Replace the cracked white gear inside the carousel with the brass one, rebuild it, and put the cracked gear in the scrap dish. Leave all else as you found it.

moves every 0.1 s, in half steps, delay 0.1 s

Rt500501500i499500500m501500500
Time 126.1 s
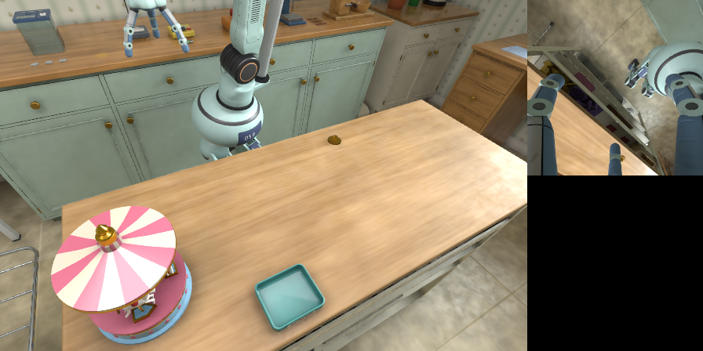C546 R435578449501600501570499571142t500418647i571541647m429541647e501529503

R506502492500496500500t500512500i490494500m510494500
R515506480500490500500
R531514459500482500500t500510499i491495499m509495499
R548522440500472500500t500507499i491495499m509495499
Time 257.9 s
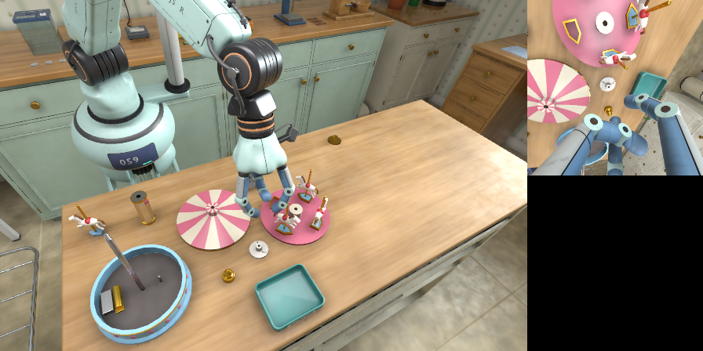C546 R507608337510596475525473407033t500529602i520511647m481511647e436514400

R555494585499494502500
R557502588
R557504588502496501500
R559506589502494501500
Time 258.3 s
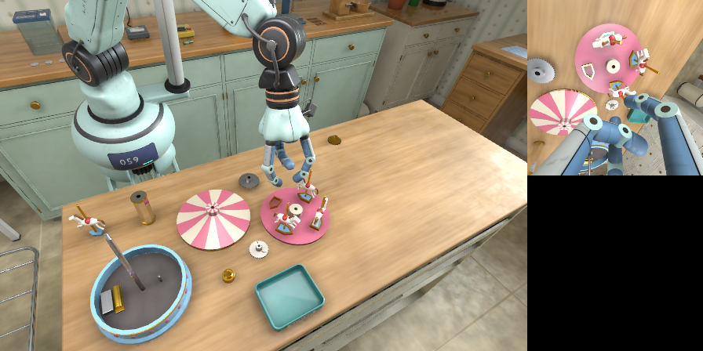C546 R519606355509596475528473408033t500529602i520511647m481511647e440513407

R557508588
R557512588500496500500
R557514588500494500500
R556518588
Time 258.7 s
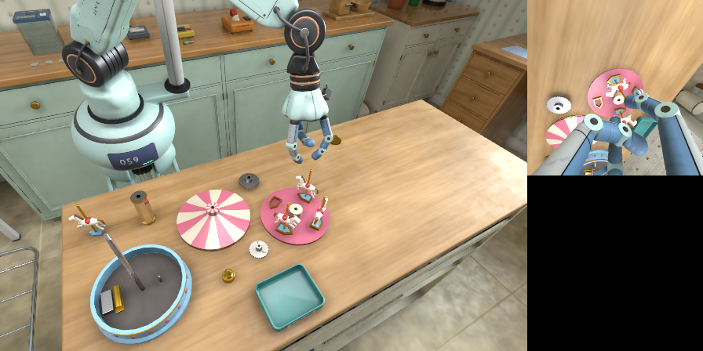C546 R531608375510596475531473409033t500529602i520511647m481511647e447515413

R556522588502496501500
R556524586502494501500
R557526584501494498500
R556528586500496500500
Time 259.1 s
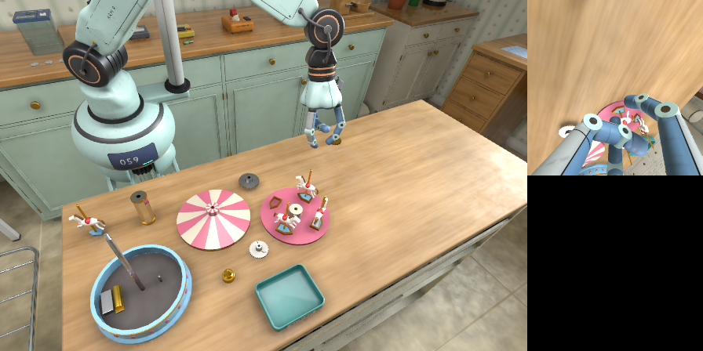C546 R544613393510596476535474410033t500529602i520511647m481511647e456520420

R555530585500496500500
R555532585500494500500
R555534585
R554534582501496498500
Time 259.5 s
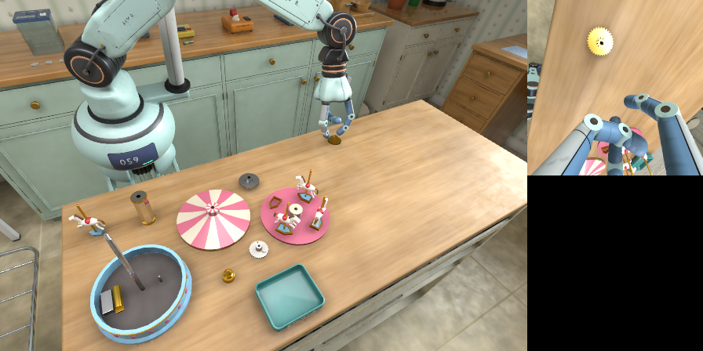C546 R556620412510596476538474411033t500529602i520511647m481511647e466529428

R549534574501496498500
R534532552502496501500
R518526528
R509514510
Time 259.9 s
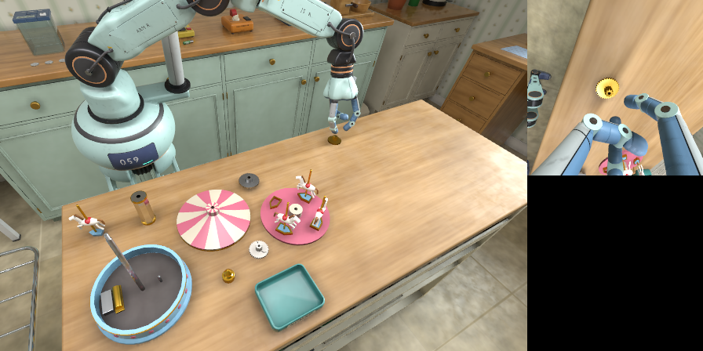C546 R565627426510597476540474412033t500529602i520511647m481511647e475540435

hold
hold
hold
R491508505
R486516511500498500500
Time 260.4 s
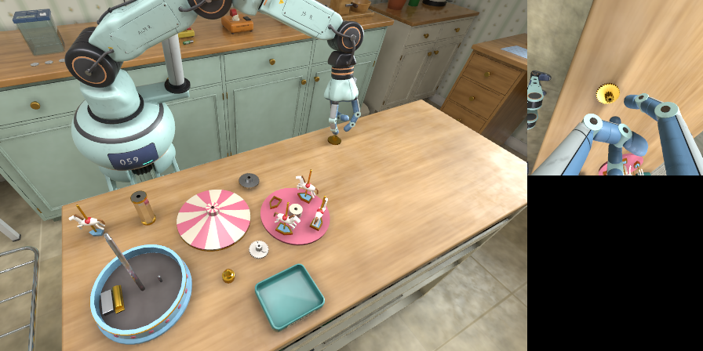C546 R565628426510597477540474412033t500529602i520511647m481511647e476542436

R489526510
R496532505
R500528500
R500520500
